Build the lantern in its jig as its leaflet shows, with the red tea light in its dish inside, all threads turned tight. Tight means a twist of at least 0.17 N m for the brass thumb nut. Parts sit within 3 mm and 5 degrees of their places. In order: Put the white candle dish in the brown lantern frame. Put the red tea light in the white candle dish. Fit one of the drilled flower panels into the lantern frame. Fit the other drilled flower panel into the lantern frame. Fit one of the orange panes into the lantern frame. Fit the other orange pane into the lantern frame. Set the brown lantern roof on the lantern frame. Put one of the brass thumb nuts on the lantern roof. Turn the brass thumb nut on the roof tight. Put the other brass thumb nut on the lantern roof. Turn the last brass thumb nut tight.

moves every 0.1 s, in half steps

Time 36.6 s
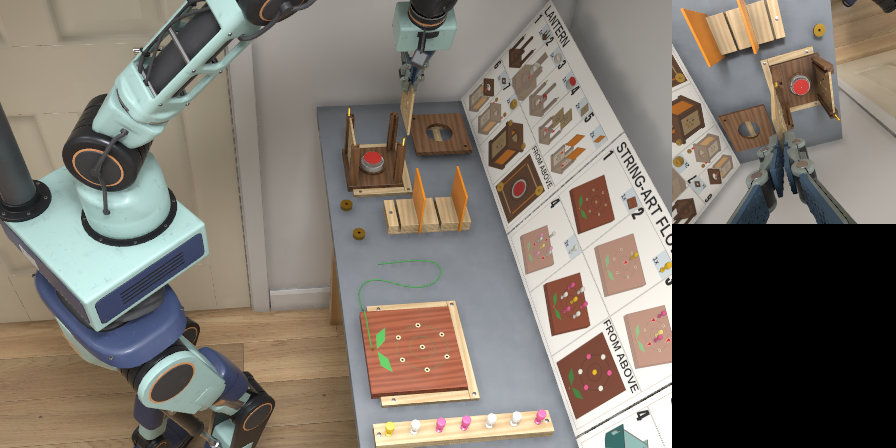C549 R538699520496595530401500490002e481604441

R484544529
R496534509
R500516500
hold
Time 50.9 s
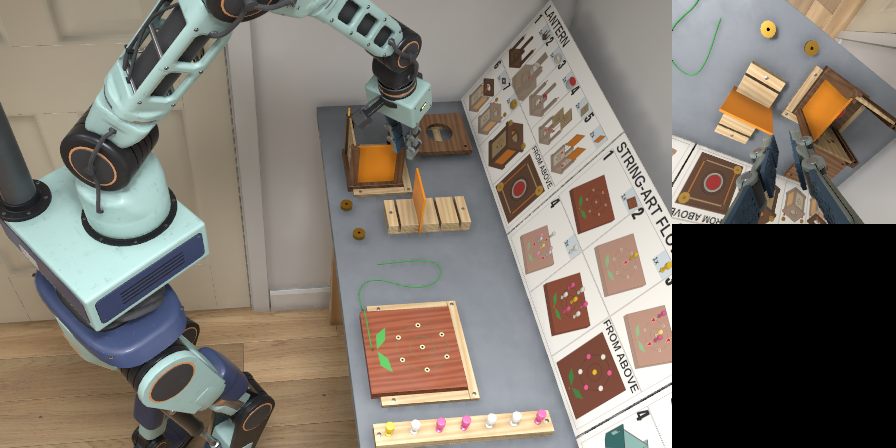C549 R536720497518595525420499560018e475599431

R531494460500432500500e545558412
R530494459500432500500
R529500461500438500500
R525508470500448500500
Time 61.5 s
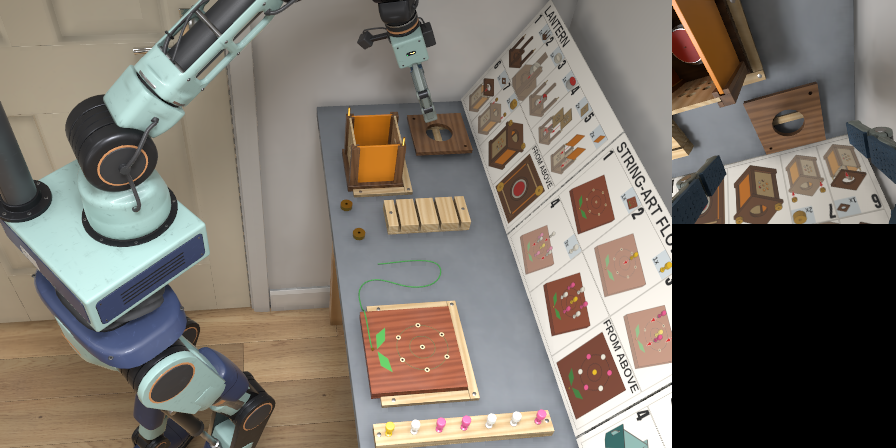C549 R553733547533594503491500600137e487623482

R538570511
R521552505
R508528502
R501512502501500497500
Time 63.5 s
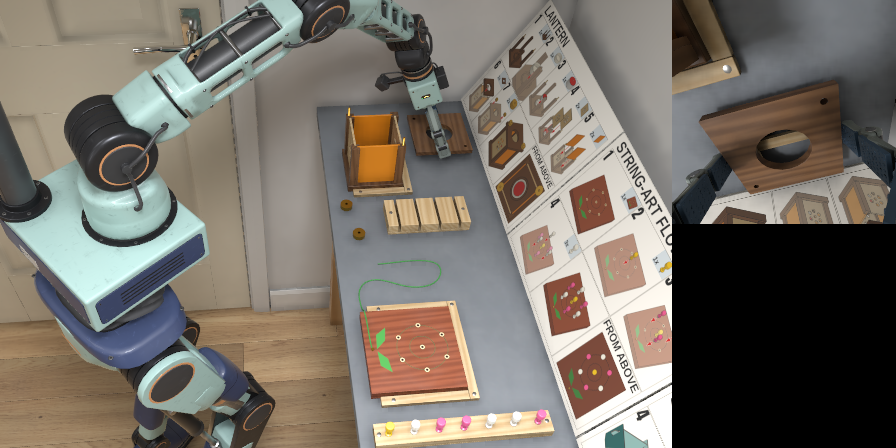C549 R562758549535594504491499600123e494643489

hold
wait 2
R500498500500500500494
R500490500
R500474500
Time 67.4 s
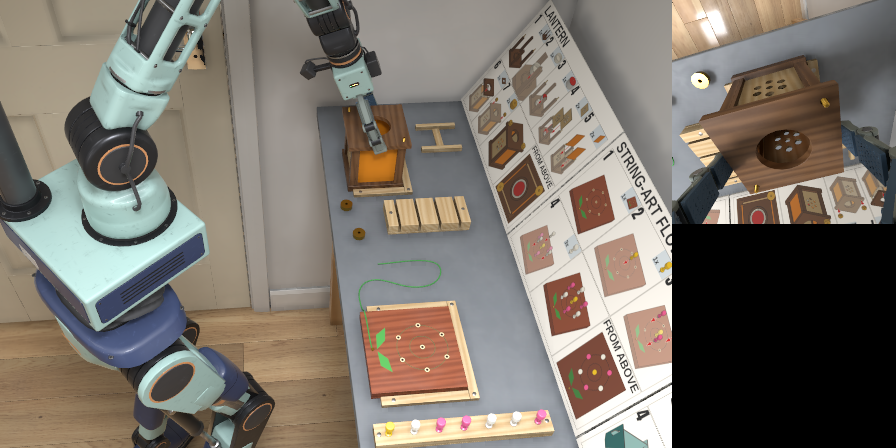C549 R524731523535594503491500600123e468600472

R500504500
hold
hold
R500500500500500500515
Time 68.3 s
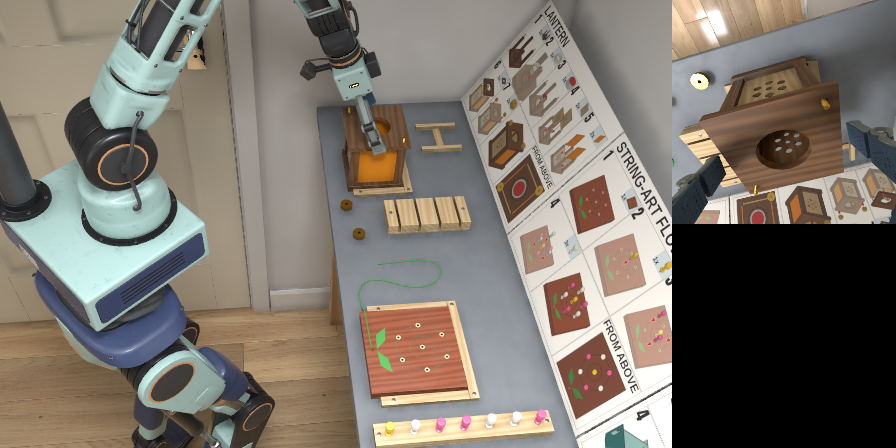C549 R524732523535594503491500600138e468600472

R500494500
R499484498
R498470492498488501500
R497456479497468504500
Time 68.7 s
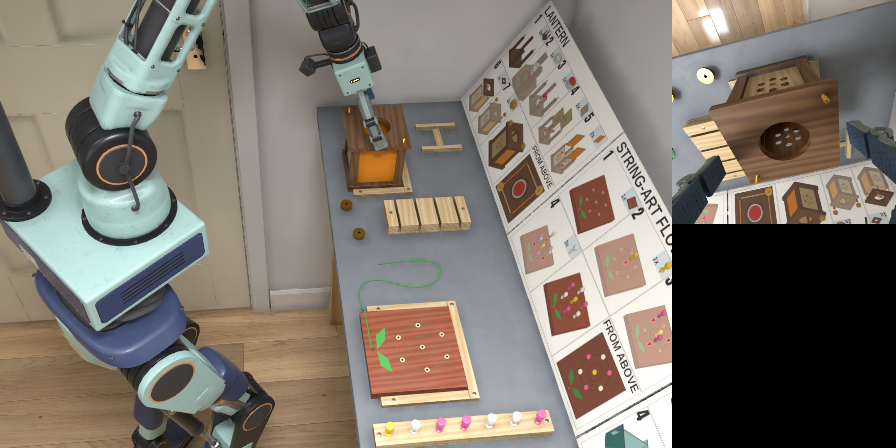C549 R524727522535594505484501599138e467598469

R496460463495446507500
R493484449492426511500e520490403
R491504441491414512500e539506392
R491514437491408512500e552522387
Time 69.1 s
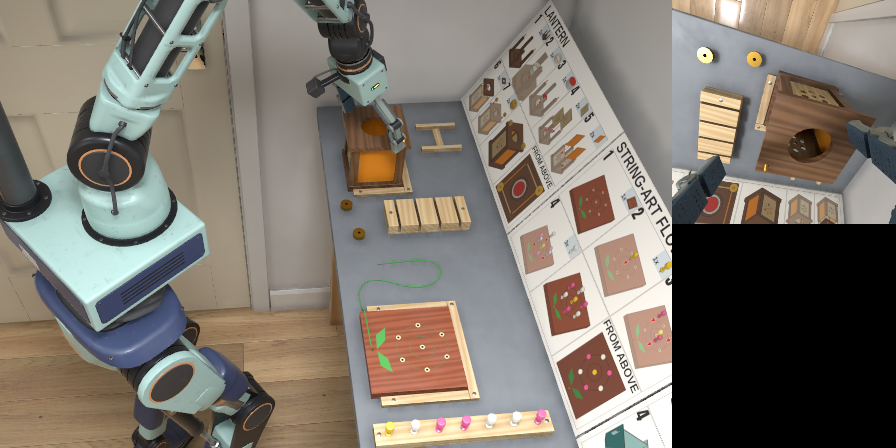C549 R522724510522596516433503574138e470596450

R491518437488404511500e556536390
R490522435487402509500e555548397
R489524431486396508500e549552402
R490522428484396504500e538550420
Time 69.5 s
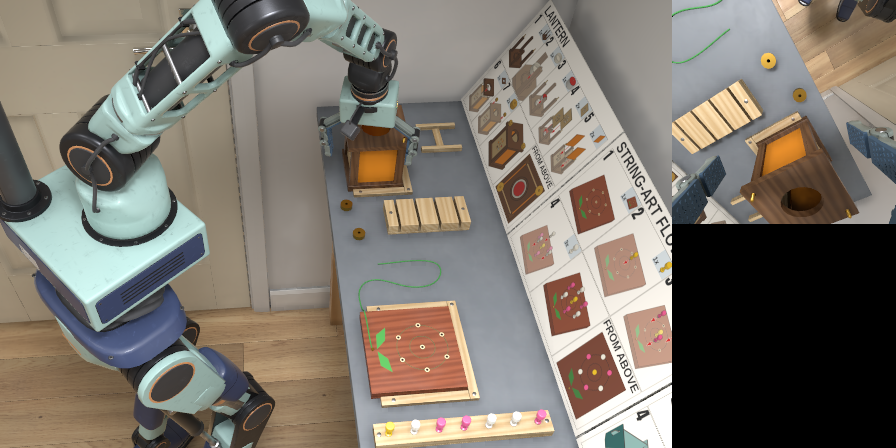C549 R520728496504599516400503508138e480604427

R490522428482398501500e529544436
R490524428482398496500e521536450
R489528431484400495500e515528460
R492540443486418496500e516528475
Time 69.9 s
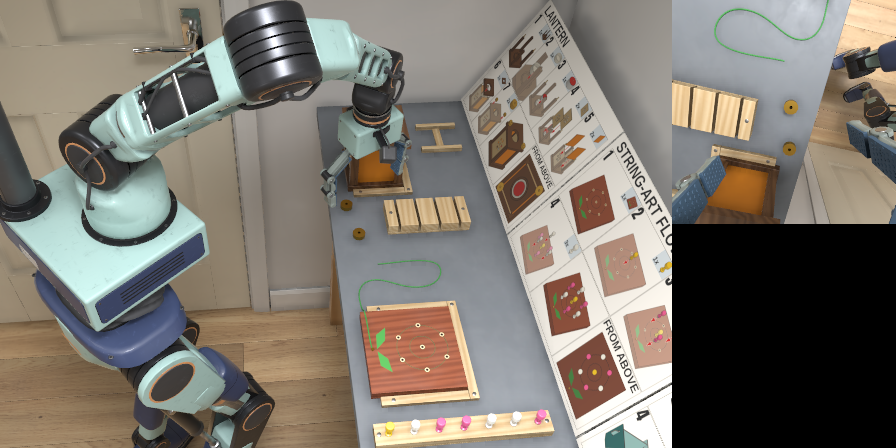C549 R518733481499600505422502438138e484612415

R494550460489440497500e521528488
R496546477492466498500e521524500
R498532492e515514506
R500516500e507506505
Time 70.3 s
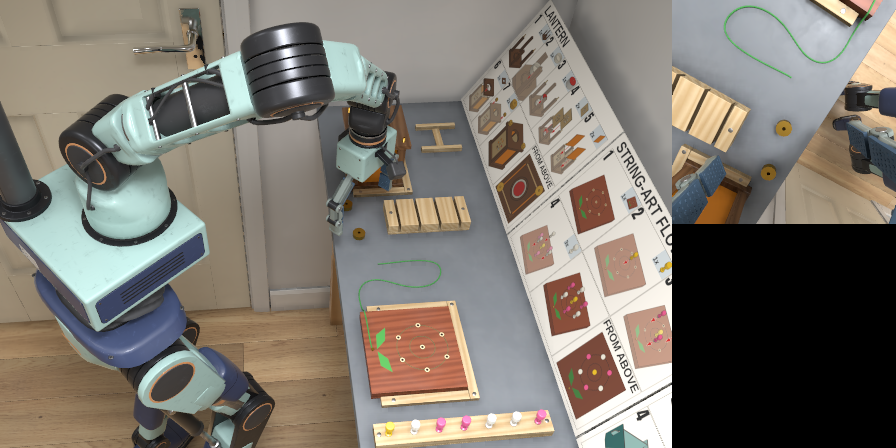C549 R517742477499600501437500422138e488618413

Re502500504
R500500500500500500500
hold
hold
R500500500500500500460
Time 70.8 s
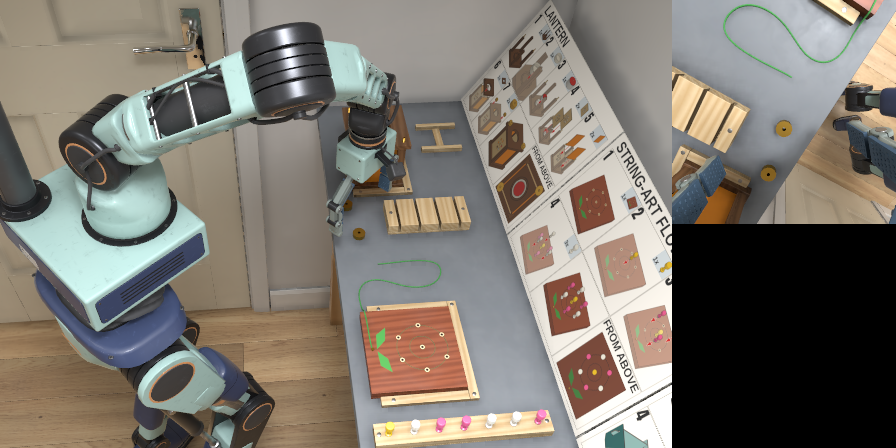C549 R517742477499600501437500422138e489618414

R500500500500500500460
R500500500500500500460
R500500500500500500460
R500498500500500500460
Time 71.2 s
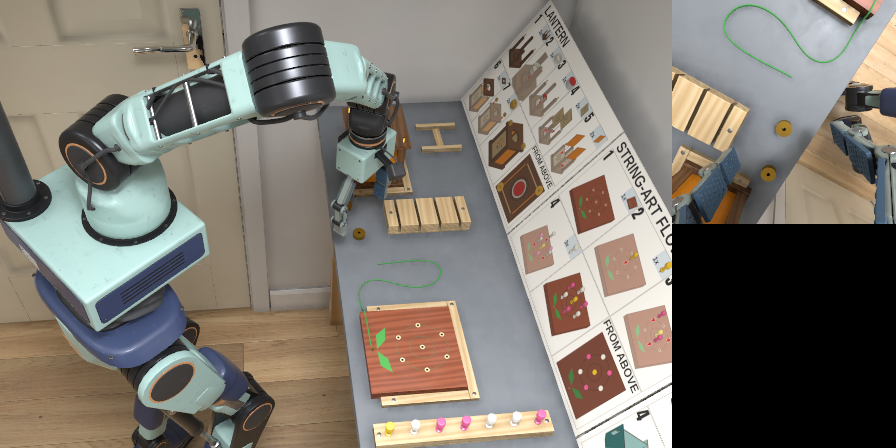C549 R517742477499600501437500422103e489618414

R500498500500500500460
R502500499500500500460
R502502499500500500467
R500500500
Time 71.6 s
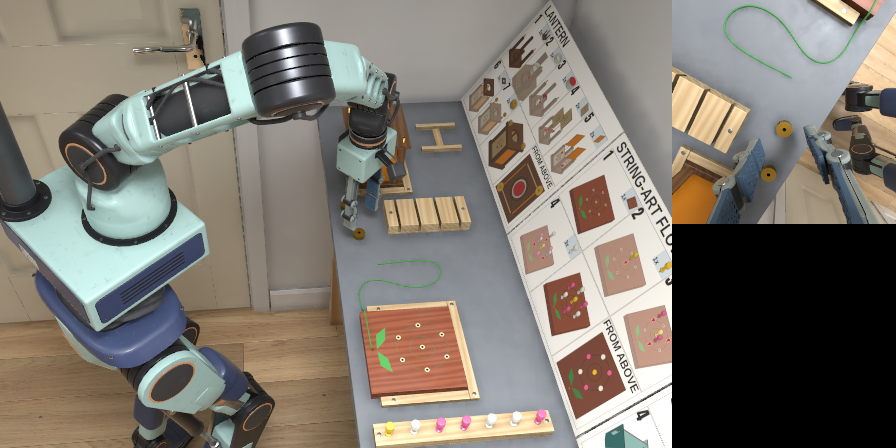C549 R517742477499600501437500422052e489618414

hold
R500502500
R500514500
R500528500
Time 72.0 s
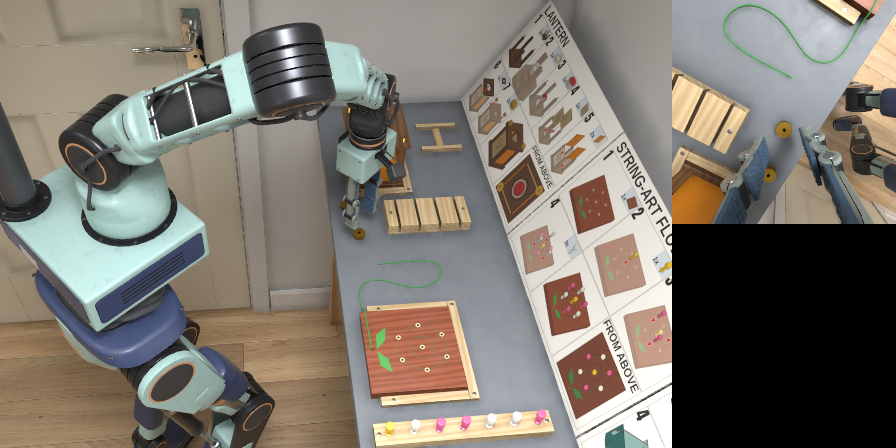C549 R517743477499600501437500422041e489618414

R500546500
R500558500
R500550500
R500532500
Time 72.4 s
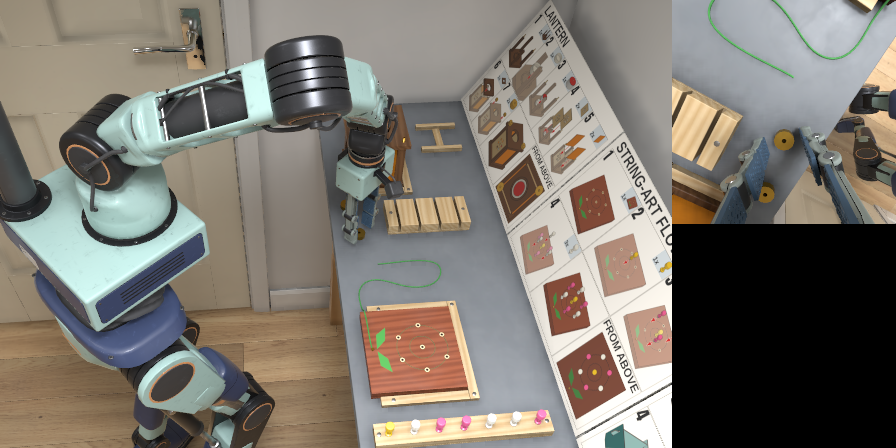C549 R517753477499600501437500422041e495624417

R499514498
R498504501
hold
hold
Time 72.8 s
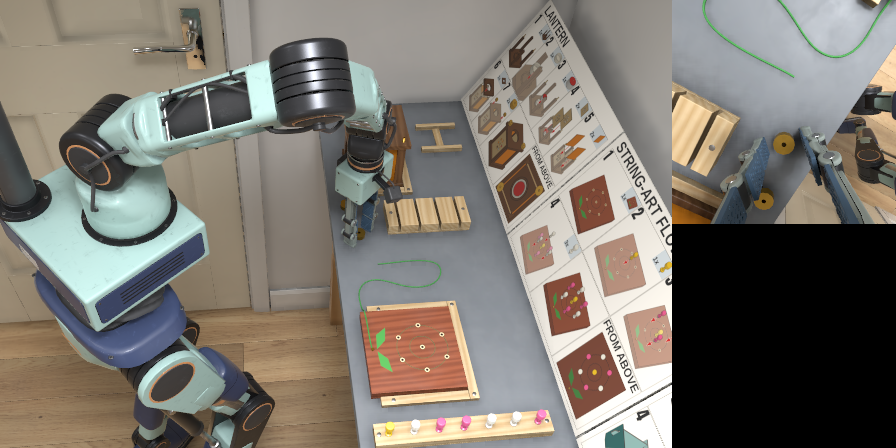C549 R517756477499600501437500422041e495625417

R500500500500502500478
hold
R500500500500500500500
hold
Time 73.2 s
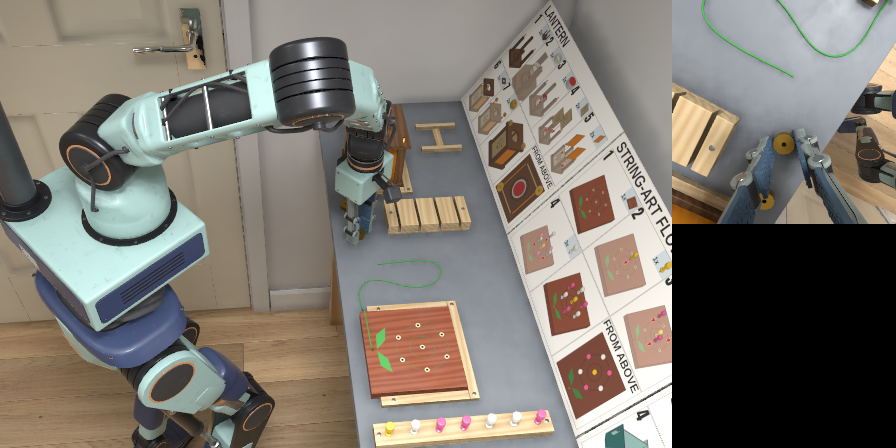C549 R517756477499600501436500423024e495625417

hold
hold
R500498500500500500495
R500490500
R500476500e490490490
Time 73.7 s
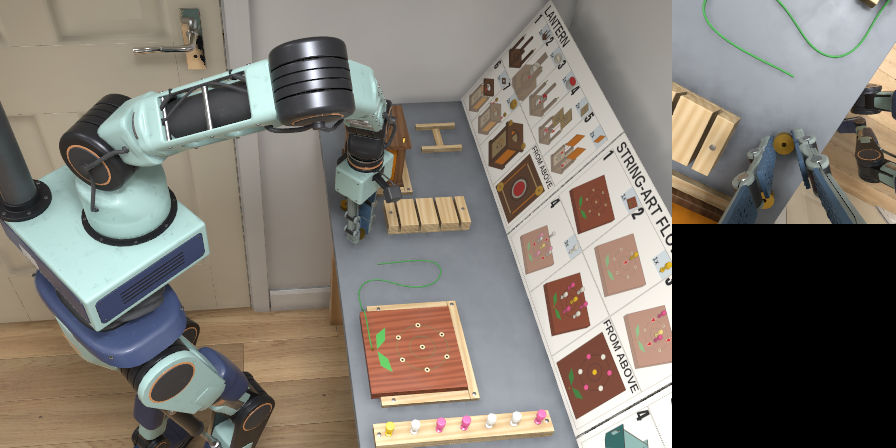C549 R517755477499600501436500423023e495624417

R501454502500498500500e480480484
R505432504500490500500e472470486
R513420520500470500500e477476487
R524414539500444500500e490490494
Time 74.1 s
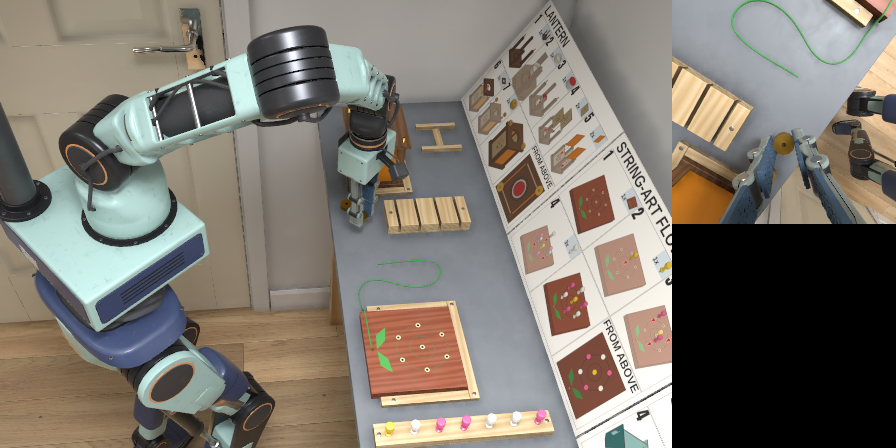C549 R518741479500600501445501416023e490619414

R532426555498422501500e513512507
R538440566498406501500e529530516
R541448571500398500500e537538526
R541450571500398500500e536538533
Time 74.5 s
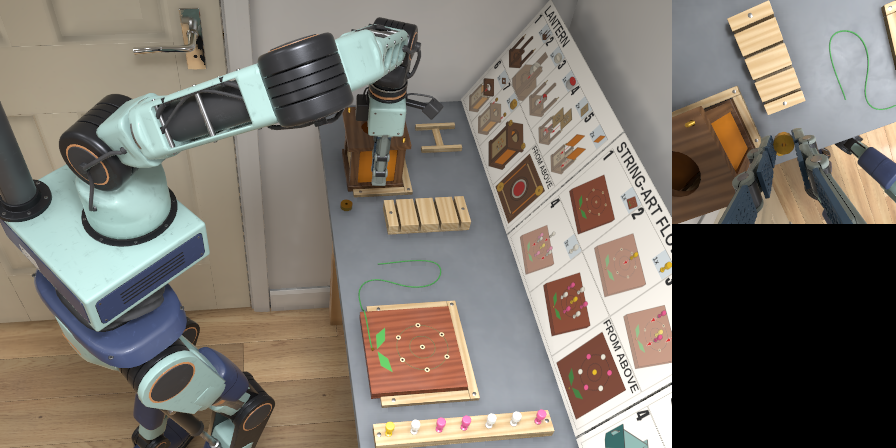C549 R525728490499600501499501400023e494624417

R541450571500400500500e534536541
R538454570500404500500e532536546
R534466561502414499500
R527482549502430499500
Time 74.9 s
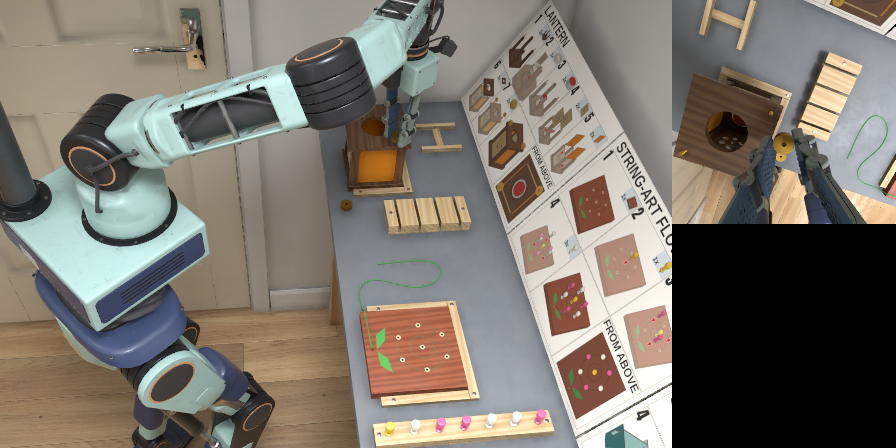C549 R534717506499600501572501431023e502631426

R517502527502458499500
R507516512501482497500
R501514502
R500504500500500500500
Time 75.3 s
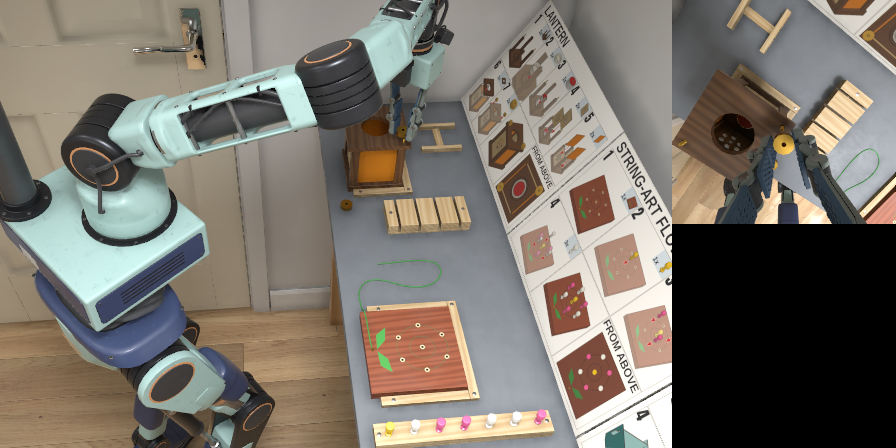C549 R537719510500600501584501446023e504634429

hold
hold
R504508507
R508514511
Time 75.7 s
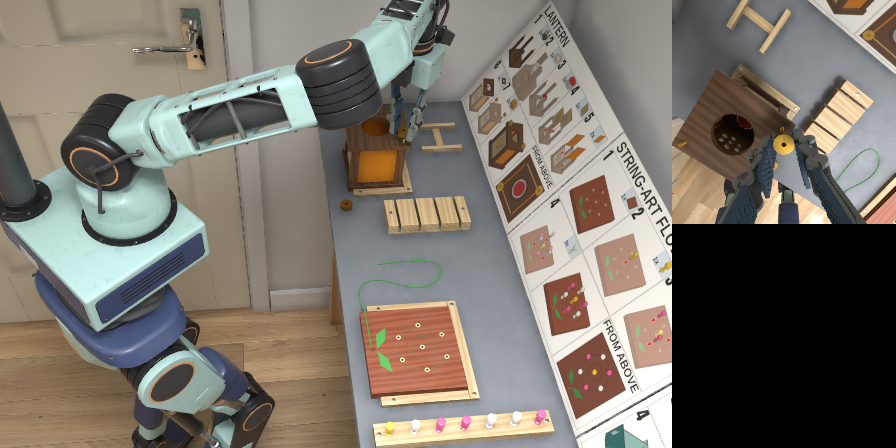C549 R537719510499600501584501446023e504635430

R508514510
R504510507
R502506504
R500504500
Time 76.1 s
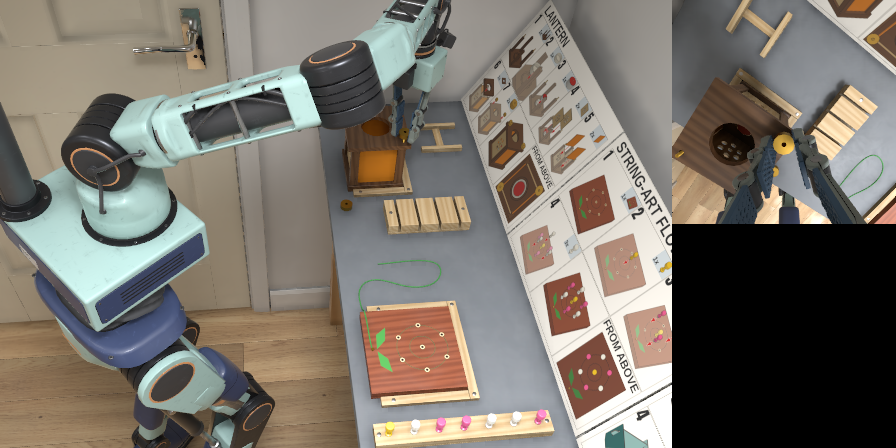C549 R538722512499600501584501446023e505636432

R500502500
hold
R500502500
hold
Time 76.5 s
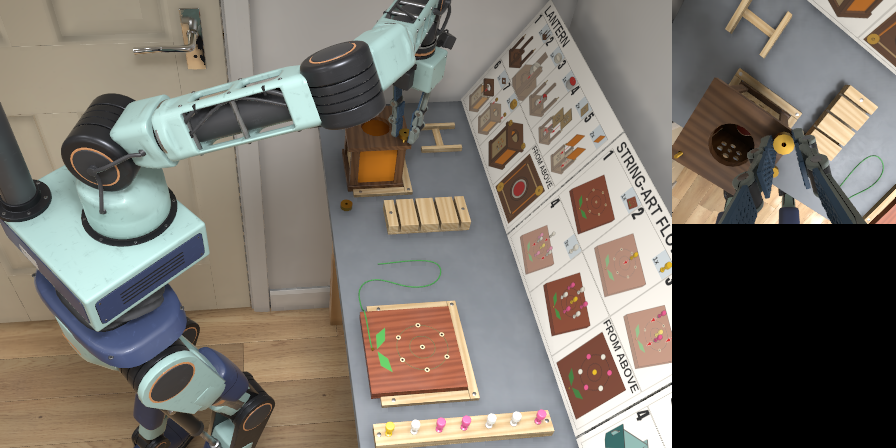C549 R538722512499600501584501446023e505637432

R499504498
R502504499
R500504500
R500506500
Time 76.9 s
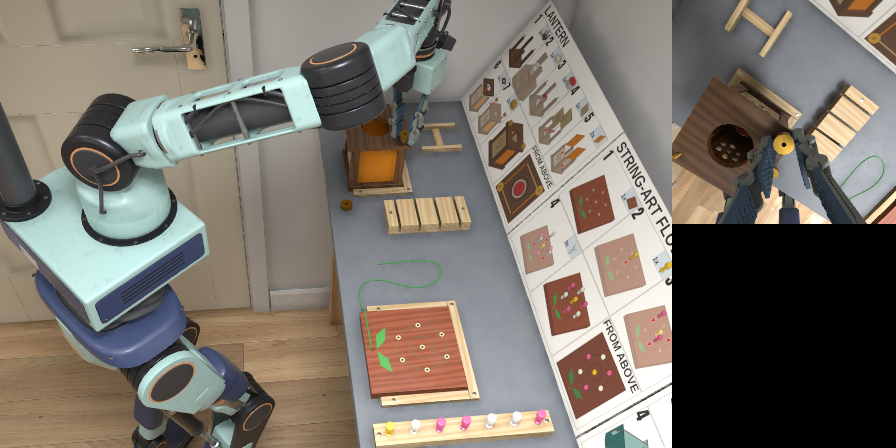C549 R538723512499600501584501446023e505637432

hold
hold
hold
R500500500500540500500e498496501
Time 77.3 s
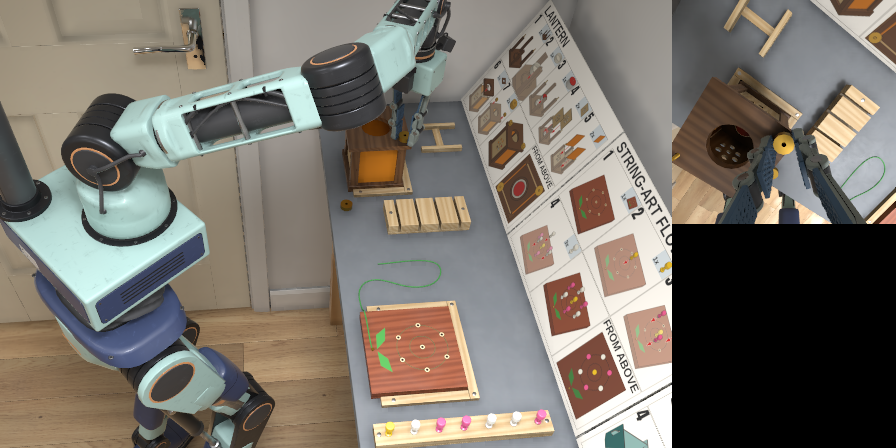C549 R538723512499600501582501442023e505637432

R500500500500582500500
R500500500500602500500
R500500500500612500500e489472513
R500500500500618500500
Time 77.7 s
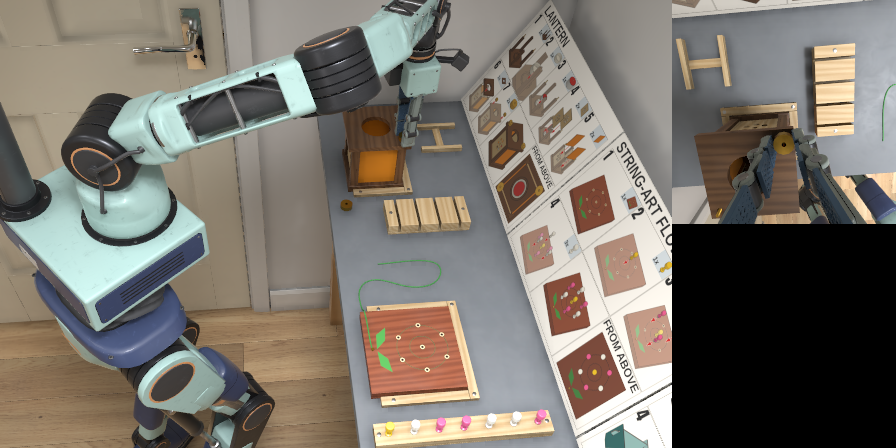C549 R538724512499600501518501402023e503632434

R500500500500618500500
R500500500500618500500e485472519
R498500501498616501500
R500500500498618501500
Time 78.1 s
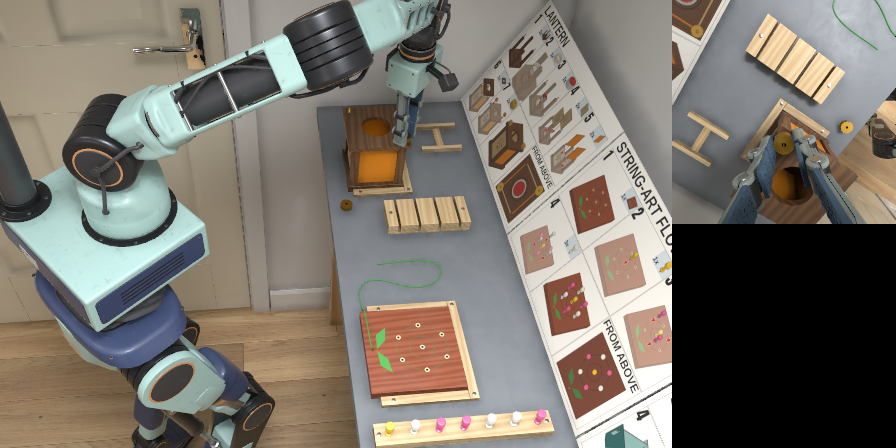C549 R538724512499600501435500424023e500626438

R500500500497616499500e483472523
R500500500497618499500
R500500500500620500500
R500500500500616500500e481476524
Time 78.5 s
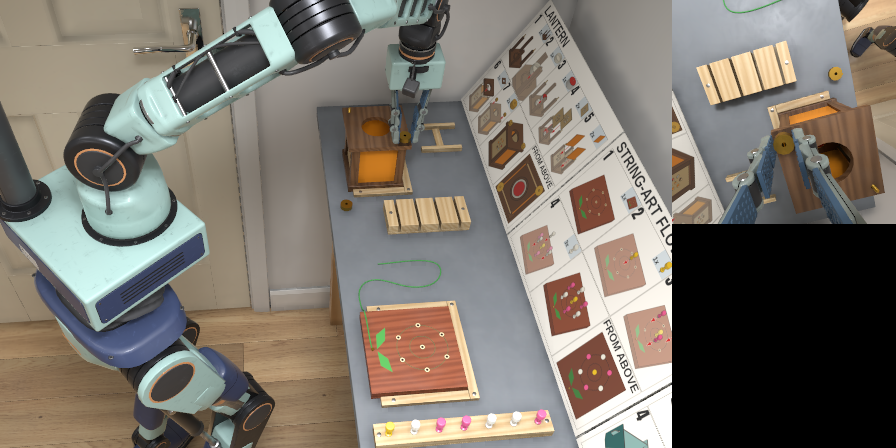C549 R538724512499600501400499502023e496619443

R498500501498616501500
R501500502498616501500
R501500502499618498500e480478527
R500500500499618498500
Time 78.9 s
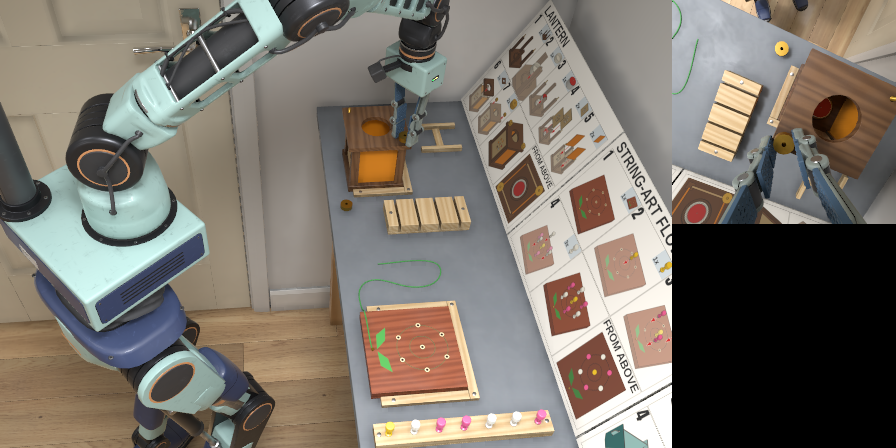C549 R538724512499600501438499578023e492615449

R500500500500614500500
R500500500500616500500
R500500500499616498500
R500500500499618498500e480486527
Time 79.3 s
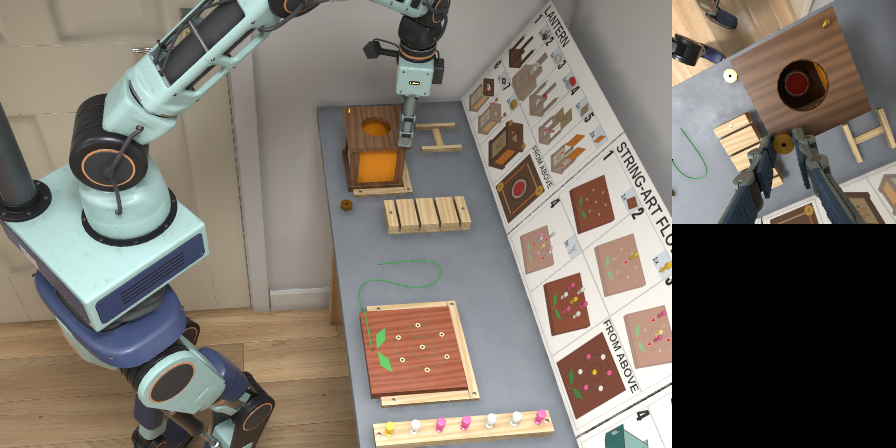C549 R538724512499600501521499598023e487611456

R500500500500618500500
R500500500500616500500
R500500500499616498500
R500500500499616498500e483492527
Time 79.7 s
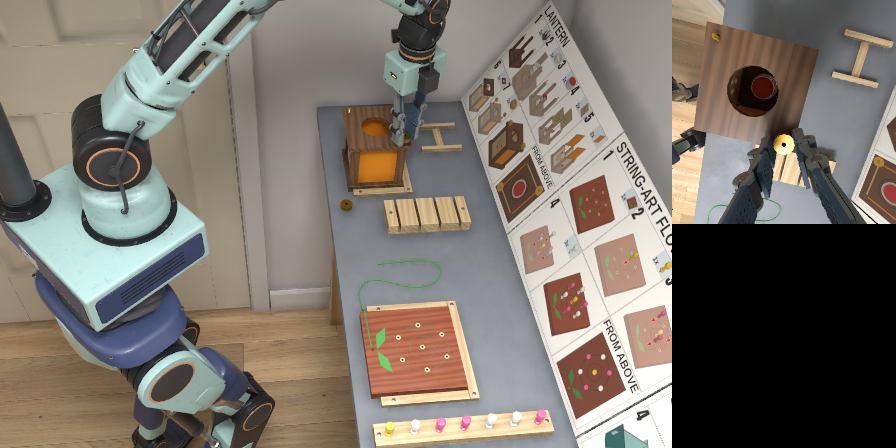C549 R538724512499600501582500557023e483608462

R500500500500618500500
R500500500500618500500
R500500500499614498500
R500500500499606498500
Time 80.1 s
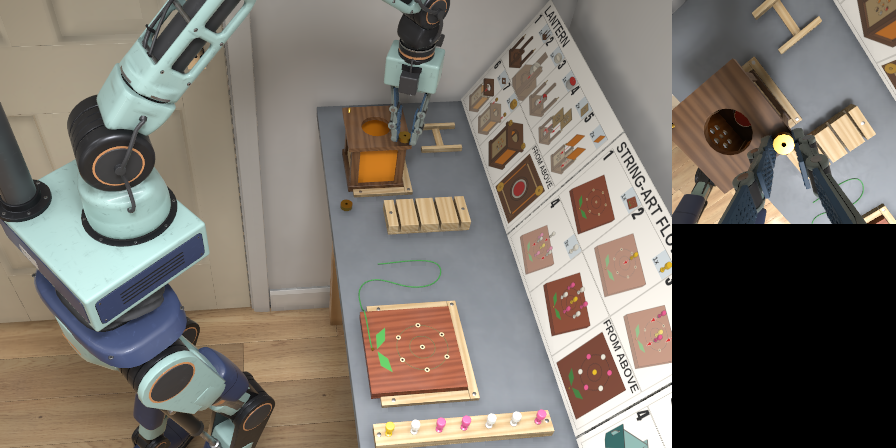C549 R538725512499600501593501463023e479607468

R500500500500592500500
R500500500500560500500
hold
hold
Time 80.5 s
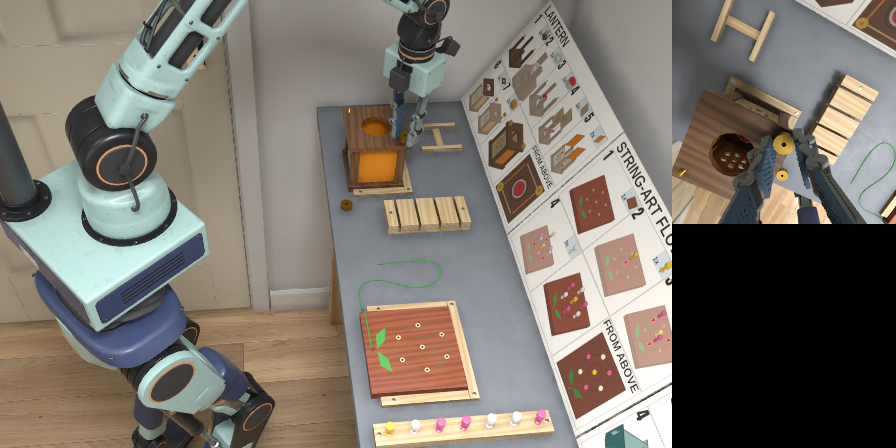C549 R538725512499600501574501433023e477606472

hold
R500500500500500500510
hold
hold
hold
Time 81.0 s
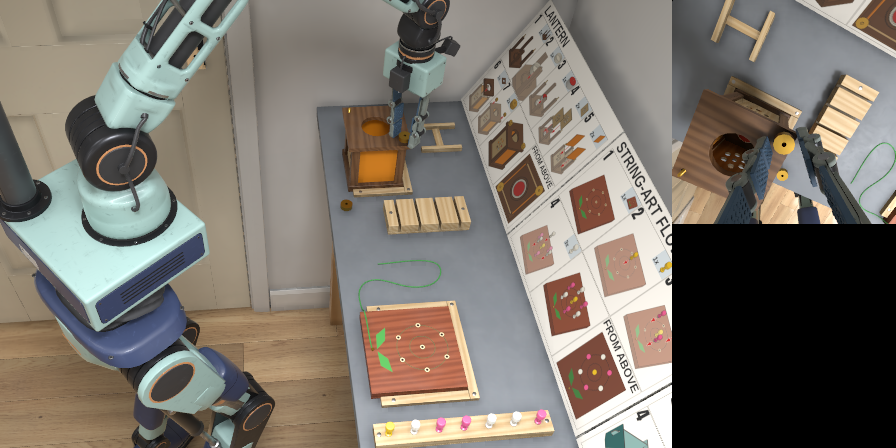C549 R538725512499600501574501433034e477606472

R500500500500478500500
R500500500500440500500
R500500500500408500500
R500500500500390500500
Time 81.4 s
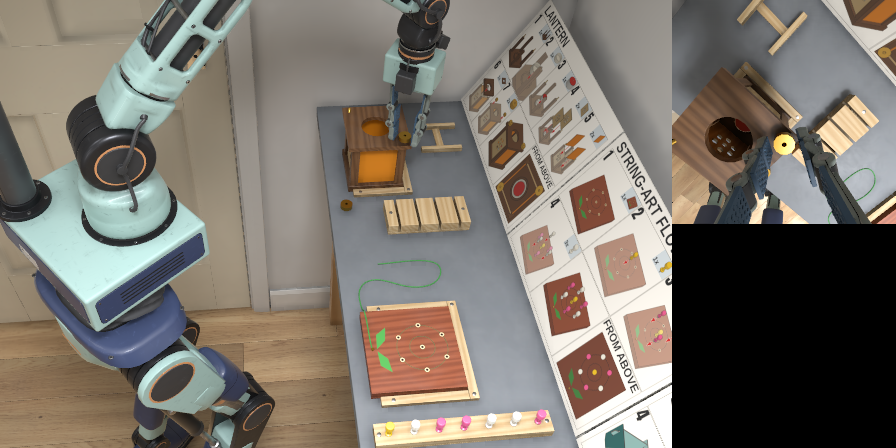C549 R538725512499600501594501467034e478607469

R500500500500386500500e520506471
R500500500500382500500
R500500500500384500500
R500500500500384500500e522510470
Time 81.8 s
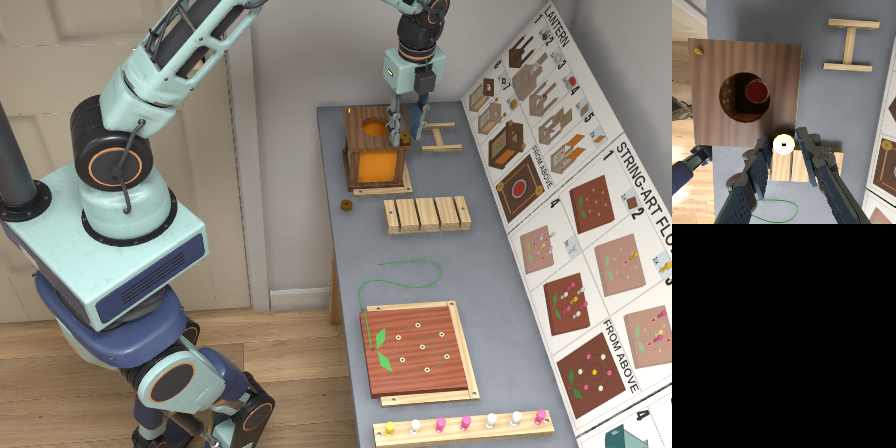C549 R538724512499600501586500551033e482608463

R500500500500384500500
R502500499500384500500
R498500501498382501500
R500500500498384501500e524516469
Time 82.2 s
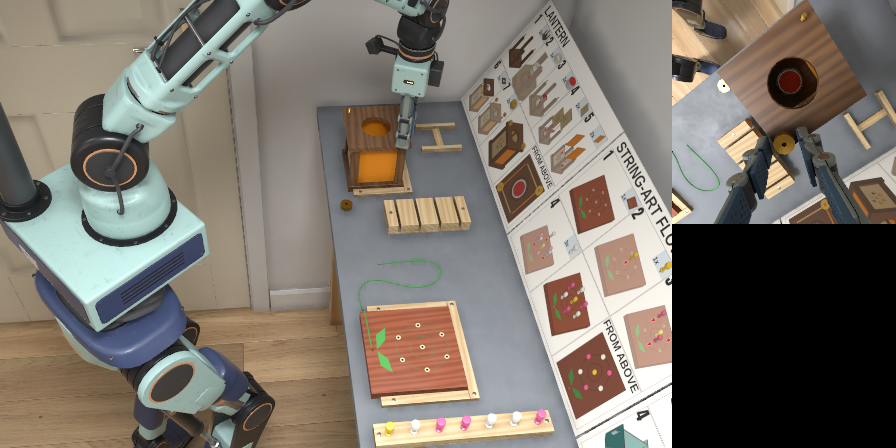C549 R538724512499600501516500599033e486610457

R500500500501382502500
R499502498501386502500
R500502500500384500500
R500500500500384500500e522522470
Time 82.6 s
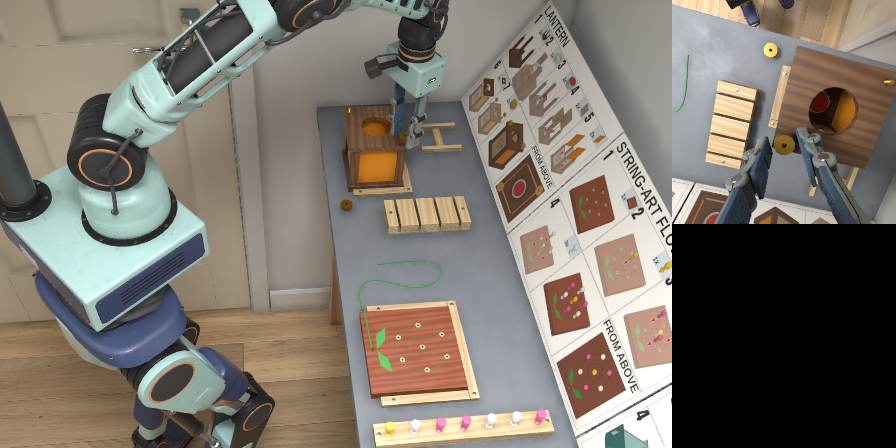C549 R538724512499600501442499582034e490613451

R500500500500384500500
R500500500500384500500
R500500500500384500500e523526471
R500500500500384500500
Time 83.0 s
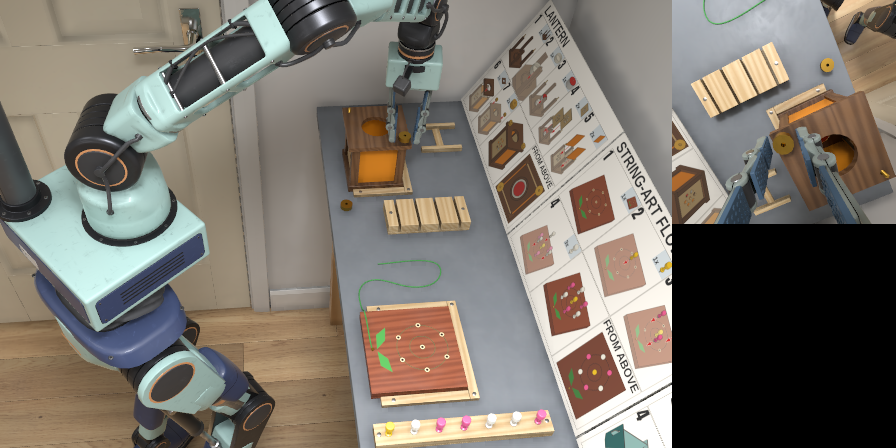C549 R538724512499600501400499497033e495618444

R500502500500382500500
R498502501500382500500e521532475
R501500502500384500500
R502500499500384500500
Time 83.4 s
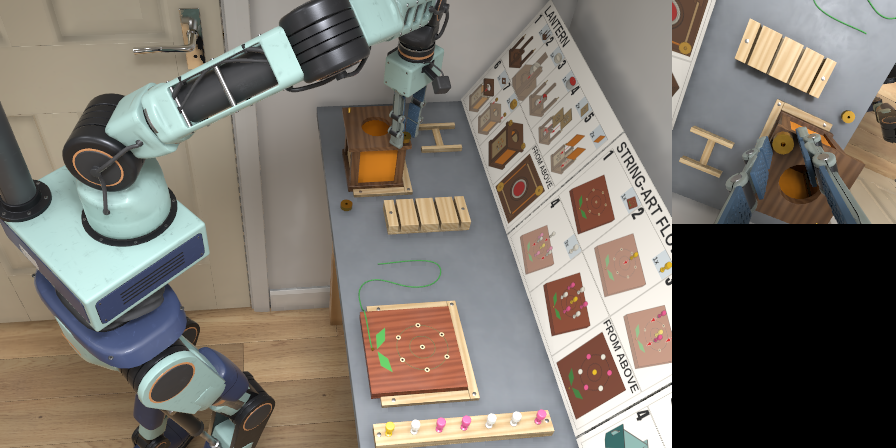C549 R538724512499600501431500428033e499625439

R500500500500384500500e519532481
R498500501500382500500
R500502500500384500500
R500502500500382500500e515532485
